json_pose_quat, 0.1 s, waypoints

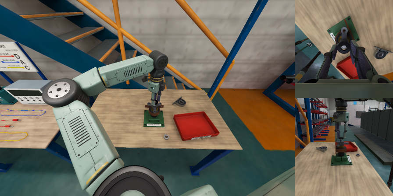R 623 -216 186, 0 0 -100, 64 -77 0, 37. Base. Camera 234 -28 602, 69 -25 -68, -34 -94 0
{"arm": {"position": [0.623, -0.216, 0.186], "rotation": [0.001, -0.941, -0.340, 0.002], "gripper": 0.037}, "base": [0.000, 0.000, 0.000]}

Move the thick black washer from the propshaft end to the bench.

{"arm": {"position": [0.624, -0.217, 0.191], "gripper": 0.029}}
